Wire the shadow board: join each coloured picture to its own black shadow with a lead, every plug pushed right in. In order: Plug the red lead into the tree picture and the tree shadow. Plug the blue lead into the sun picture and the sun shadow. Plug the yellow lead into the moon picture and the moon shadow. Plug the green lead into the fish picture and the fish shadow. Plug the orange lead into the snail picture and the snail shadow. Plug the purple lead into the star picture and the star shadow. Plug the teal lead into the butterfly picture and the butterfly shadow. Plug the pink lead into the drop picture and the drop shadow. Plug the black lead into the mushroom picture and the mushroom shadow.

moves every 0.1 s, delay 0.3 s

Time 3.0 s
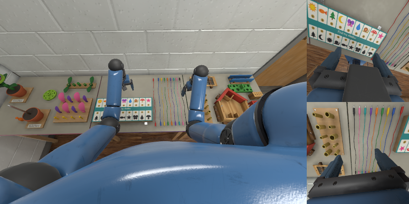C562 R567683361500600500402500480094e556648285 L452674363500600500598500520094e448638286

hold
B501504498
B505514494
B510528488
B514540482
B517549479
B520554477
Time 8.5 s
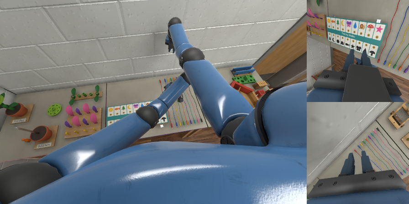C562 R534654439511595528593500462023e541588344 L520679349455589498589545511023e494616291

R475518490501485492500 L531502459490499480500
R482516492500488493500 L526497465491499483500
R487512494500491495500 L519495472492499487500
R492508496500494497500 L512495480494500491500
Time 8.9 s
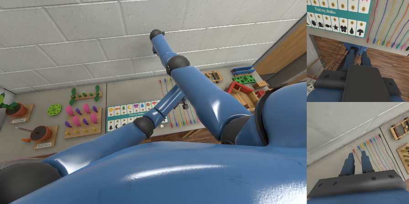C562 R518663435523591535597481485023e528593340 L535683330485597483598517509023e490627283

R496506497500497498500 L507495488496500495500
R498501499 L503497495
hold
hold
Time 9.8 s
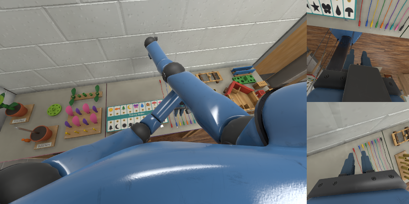C562 R512668432526589538596473497023e523599336 L542680319502596472600500509023e486632277

R500520500e500517501 L500520500e500520499
R500524500e499512503 L501524500e500521499
R500523501e499512503 L500524500e500520499
R500520500e500518501 L500520499e500521499
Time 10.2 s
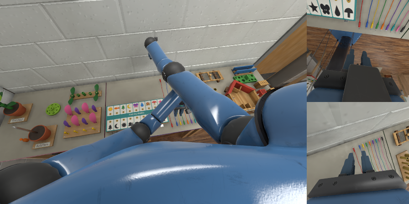C562 R512669432526589538596473497023e523600336 L542681319502596472600500509023e486634277

R500519500e500521500 L500519499e500521500
R500521499e500519501 L500521500e500521500
R500520499e500520500 L500520500e500520500
R500519500e500518501 L500519500e500520500
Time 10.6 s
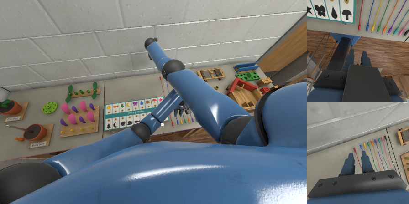C562 R512670432525589538596473497023e523598337 L542682319502596472600500509023e486634277

R500519500e500520500 L500519500e500520500
R500519500e500520500 L500520500e500520500
R500519500e500521500 L500519500e500520500
R500519500e500522500 L500519499e500521500
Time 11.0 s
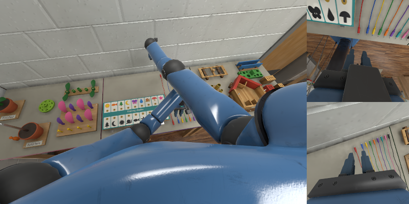C562 R512670432526589538596473497023e523597337 L542682319502596472600500509023e486634277

R500520499e500522499 L500519499e500521500
R500520499e500520500 L500519500e500520500
R500518500e500519500 L500519500e500520500
R500519500e500519501 L500520500e500520500
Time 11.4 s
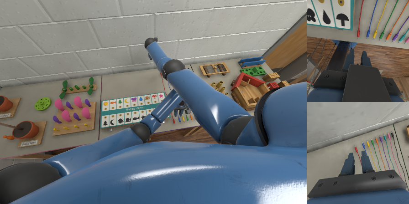C562 R512670432526589538596473497023e523597337 L542682319502596472600500509023e486632277

R500519500e500519500 L500519500e500520500
R500519500e500520500 L500519500e500520500
R500520500e500520500 L500520500e500521500
R500518500e500524499 L500518499e500521500
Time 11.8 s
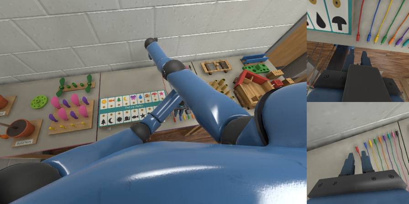C562 R512670432526589538596473497023e523597337 L542682319502596472600500509023e486633277

R500513500e501529496 L500514500e500520500
R500509499e501521497 L500509500e500514500
Re500508500
hold
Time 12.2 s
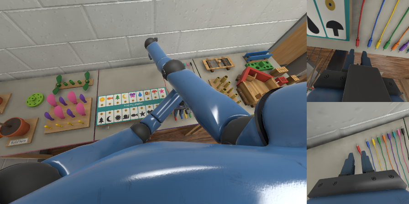C562 R512670432526589538596473497023e523598337 L542682319502596472600500509023e486634277

R500500499
hold
hold
L500508499493503499500
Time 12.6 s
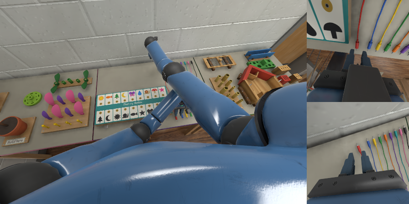C562 R512668432526589538596473497023e523599336 L542680319502596472600500509023e486632277

L499516498487505499500
L498518499490504500500
L499518499495502500500
L499515499494502499500
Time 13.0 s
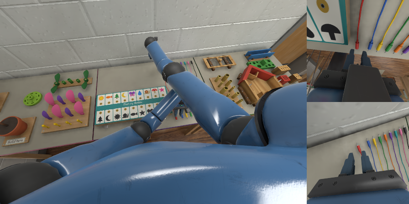C562 R512668432526589538596473497023e523599336 L542683318502594466600500506023e486631279

L499512499492503499500
L500508500494502499500
L500505501497501500500
L500503500
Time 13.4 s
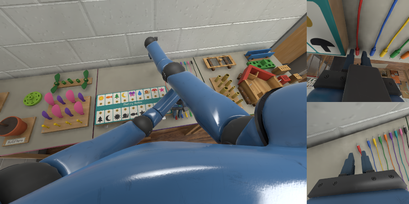C562 R512668432526589538596473497023e523599336 L541690318501589454600500502023e489626284

L500502500500500500500
hold
hold
L500502500500500500477
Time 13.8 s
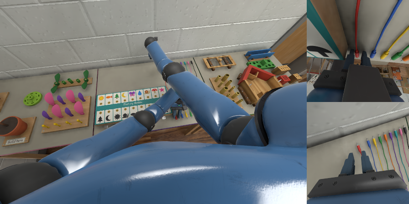C562 R512668432526589538596473497023e524599336 L542692318500587450600500500023e491621289

hold
hold
hold
hold
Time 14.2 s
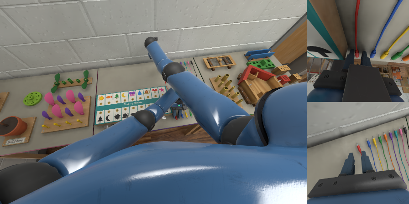C562 R512668432526589538596473497023e524599336 L542692318500586450600500500023e491621289

hold
R501500501 L500501500
R506498503500502502500 L504496500499500497500
R512495506500504504500 L508489502498501494500
R520493509500507506500 L512483503496501489500
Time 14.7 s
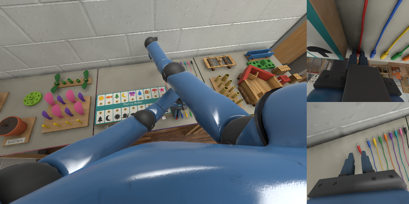C562 R512668432526589538596473497023e524599336 L541692318500586450600500500011e491620289

R527491512501510509500 L514481504495501484500
R535492516502511512500 L507481505495501479500
R539494520504510513500 L499480505497502476500
R533502521508506511500 L490480504503504476500
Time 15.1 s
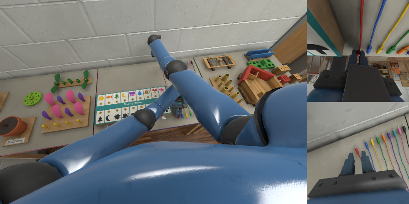C562 R516667434523590537597477493023e527597338 L544688319505585448600493499011e490620290

R524510520512502509500 L483480503510507478500
R513518517515499505500 L475484501517508484500
R503524514517497500500 L469489500524508491500
R493527508519496497500 L465494501528507498500
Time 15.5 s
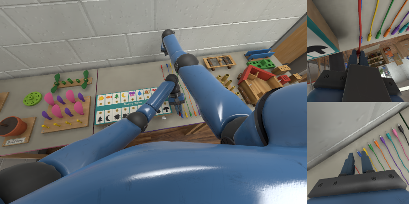C562 R533665443512591540597498477023e538594342 L545679321533576444591458496011e481628287

R485525503520495496500 L462496502530504504500
R480521496519493496500 L459495506530499508500
R478515491518492496500 L457493509530495511500
R479510486515493496500 L459492511528492512500
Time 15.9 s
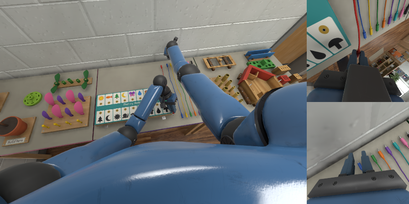C562 R536673449507581559598506480023e541606337 L534673322541584463581448473011e469641274

R479504483512494497500 L463491511524489511500
R483502482509495498500 L469492511520488509500
R487503483506495498500 L475493509517488507500
R491503487504496498500 L482495506512491505500
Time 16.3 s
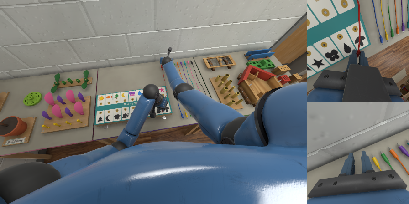C562 R526682446504559580600503492023e539624323 L514670326528595510588479458011e460649258

R494505491502498499500 L488497504507494503500
R497504495 L494498502504497502500
hold
hold
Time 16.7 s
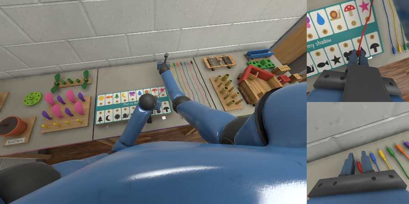C562 R520683439500551586600500500023e538633313 L503667330514592537595498470011e455651250

R502504495500498500500
R503510490500497500500
R502512492500497500500
R501511498
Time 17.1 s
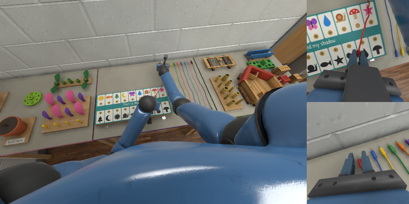C562 R519684437500550586600500500023e538634311 L502667330511591541596500473011e455652248

R500509500500499500500
R500506500500499500477
R500503500 L500500500
hold
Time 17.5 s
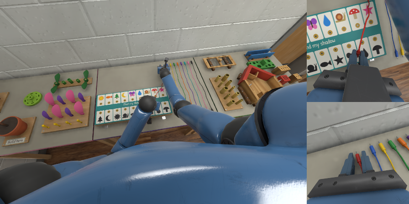C562 R520688435496550586600500504023e540636309 L502667330511591541596500473011e455652249

hold
hold
hold
R499500500
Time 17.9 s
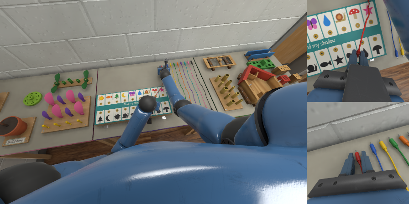C562 R520690435496550586600500505023e540636310 L502667330511591541596500473011e455652249

R497496500499503501500 L496499499500498499500
R494491499497505503500 L492499497501496497500
R489484498495509504500 L487498495503494496500
R484479496493512505500 L481496494504493495500
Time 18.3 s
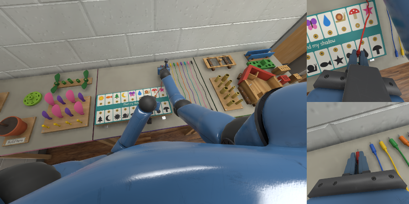C562 R520690435496550586600500505011e540636310 L502667330511591541596500473011e455652248

R480473493491516507500 L476495493504490493500
R477470490490519508500 L472495493504488492500
R473466485490521509500 L470495494505487492500
R471465479489522509500 L469494495506486492500
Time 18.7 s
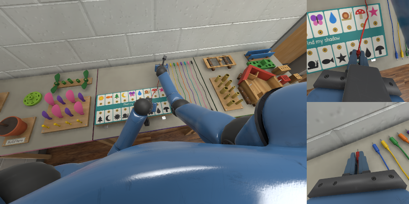C562 R516684434503556583599506492011e536635310 L496666328513588545598495481011e450652243

R469466474489522510500 L469494496506486492500
R466467470489522510500 L468494497505485492500
R464472465488522511500 L466494498505484492500
R462479461488522511500 L465494499506485493500
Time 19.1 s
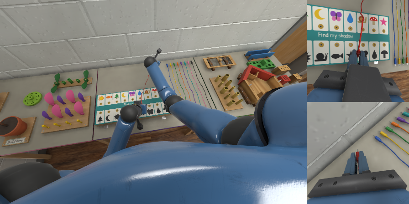C562 R504670427518570569591515460011e526629313 L483664326514583554599483499011e443653231

R460486457488521512500 L465495499506485494500
R459490454489520513500 L464495499506485496500
R458494453489518513500 L462495498506485498500
R457496452489517514500 L461495498506486500500
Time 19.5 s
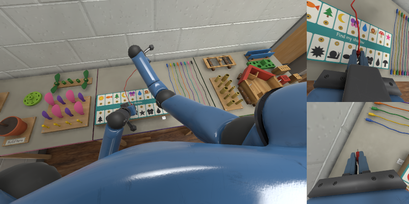C562 R489658412526583549569520430011e515621316 L468661325511576564593470520011e441651219

R457497451489516515500 L460496499505486502500
R458498451489515517500 L458495499505486504500
R460500451490513519500 L455496499505487508500
R462503450490511521500 L451497499504487513500
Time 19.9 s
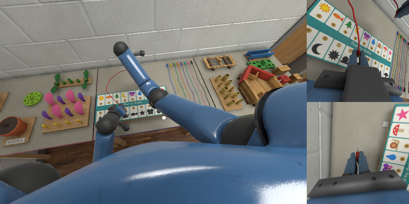C562 R470655391519594528542518411011e507618314 L451659324499570571586464537011e443649209

R465508450491509523500 L451503499503487516500
R468513451492507524500 L455511499502489518500
R473521455492506523500 L465519499500492517500
R479527462492506521500 L476524499498495515500
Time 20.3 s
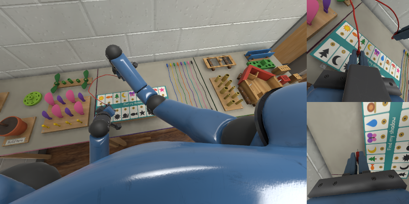C562 R453654369496599512519512403011e506623307 L431657324476563574580470551011e447648206

R486529474494506517500 L485525499498497513500
R492528484495505514500 L490522500498498510500
R496522491497503510500 L494516500498499506500
R498514495498502506500 L497510500499500504500
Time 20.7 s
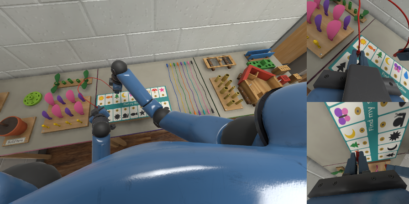C562 R441663350465594503505505400011e514636296 L415665324453554570578489561011e448647204

R499506497499501503500 L499505499
hold
hold
R500500500
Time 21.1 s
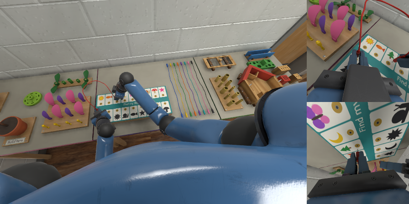C562 R438672345451587500499500400011e521641289 L412672323446550568578499563011e447647204

hold
hold
hold
L500500500
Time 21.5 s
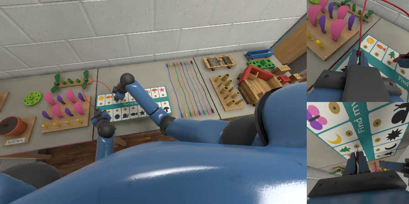C562 R438673345450587500499500400011e521642289 L412673323446550568578500563011e448647204

R500500500
R500503501 L500503500
R499506501 L500506500499499500500
R499507501 L500507500
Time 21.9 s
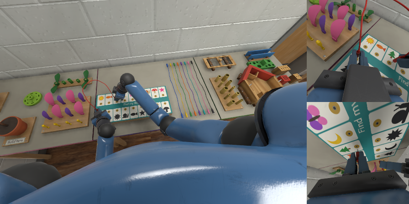C562 R438673345450587500499500400011e521642289 L412673323446550568578500563011e448647204

R500507500 L500506500
R500507500 L499507500
R500508499 L499508499
R500506499 L500505499
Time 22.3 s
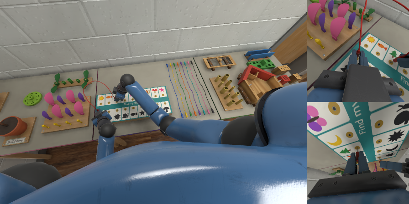C562 R438675345450587500499500400011e521642289 L412675323445550567577500563011e447647204

R501504500500500499500
hold
hold
hold
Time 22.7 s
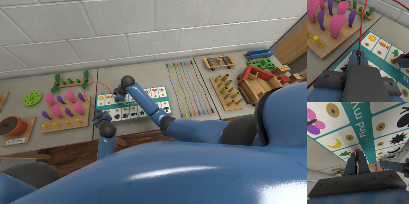C562 R438678345450586501499500400011e522642289 L411677323445550567577500563011e447647204

R501505499 L500504499498500499500
R501509499500500498500 L500508499
R501511499 L499510499498499499500
R501514498499500497500 L499512499
R501514498 L499511499497500499500
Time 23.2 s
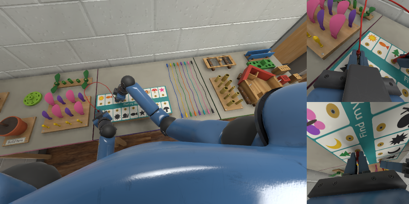C562 R438678345450587500499500400011e522642289 L411678323445550567577500563011e447647204

R501514498 L498512499496500498500
L498513499
hold
L498512499
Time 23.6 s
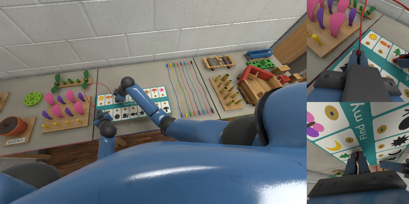C562 R437680346450587501499501400011e521642289 L411679324445550567577500564011e447647205

hold
L498511499
R501508499499500498500 L499507499498500499500
R501503500499500499500 L500503500500500500500
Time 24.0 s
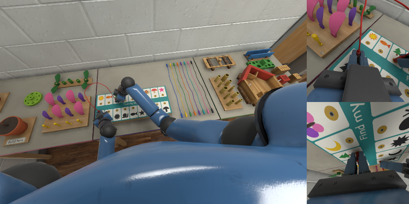C562 R437680346450586501499501400011e521642289 L411680324445550567577500563011e447647206

R501500500 L501500500
R501498501500500500500 L501498500500500500500
hold
hold
R500497500500500500512 L501498500500500500512
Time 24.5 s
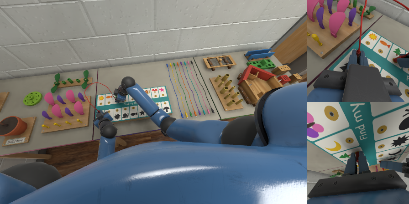C562 R438679345450587501499500400011e522642288 L412679323445550567577500563011e447647204

hold
hold
R501499500
R501499500 L500499499
